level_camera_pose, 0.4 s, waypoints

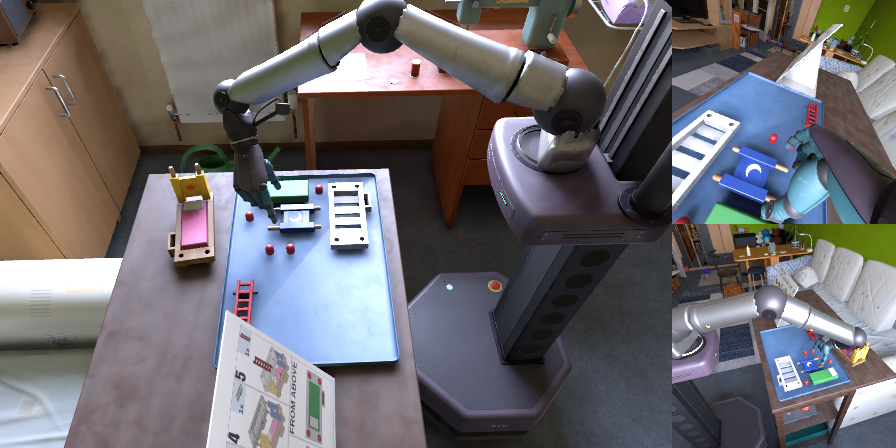R -142 799 720, 32 95 -1, -1 0 -100, 58, tips 15 -3 124, 15 96 126, 6 43 75, -10 40 66, -21 39 60. Base. Camera 872, -1 77 63, 100 1 0
R465700430532595499499500400058t500500500i500500500m500500500r500500500l500500500 B500500500

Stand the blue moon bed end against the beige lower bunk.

R469713430538593499503498400058
